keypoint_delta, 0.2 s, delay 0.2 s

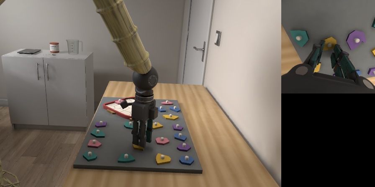R 26 455 805, 0 100 1, 50 0 87, 30. Base. Camera 1310, 1 33 94, 100 -4 0

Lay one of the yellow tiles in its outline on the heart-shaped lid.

R500511499504499507497499495 B500500500
